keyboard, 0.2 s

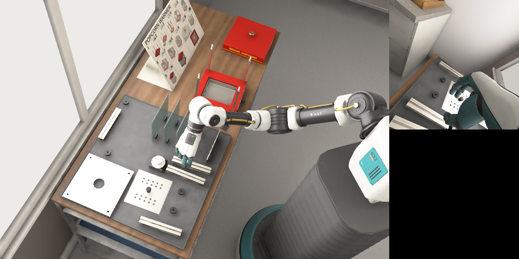R 92 1393 703, -1 100 -1, -37 -1 -93, 37, tips 15 20 125, 23 73 126, 7 73 126, -10 40 67, -22 39 60. Base. Camera 1583, 7 86 51, 100 -8 0

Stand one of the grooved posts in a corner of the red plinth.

> d1 f26 x1
